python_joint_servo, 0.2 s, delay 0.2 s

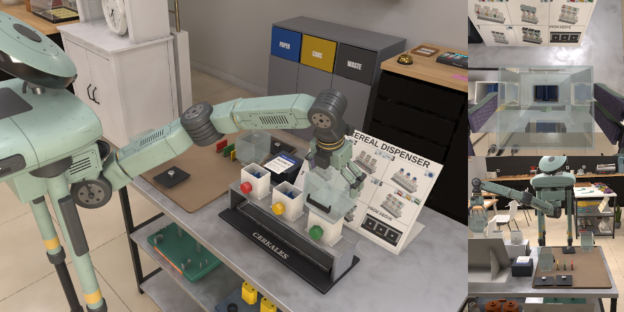R joints 30 117 88 48 91 106 -75, 647 -517 298, 34 0 -94, -1 -100 0, 120. Torso joints 611. Base. Camera -99 -916 892, 58 60 -54, 72 -69 0
arm.servo_j([0.524, 2.050, 1.527, 0.839, 1.586, 1.849, -1.315])
arm.gripper.move(0.120)
torso.move(0.611)
base.move(0.000, 0.000, 0.000)

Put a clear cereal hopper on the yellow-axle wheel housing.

arm.servo_j([0.564, 2.084, 1.529, 0.773, 1.583, 1.884, -1.284])
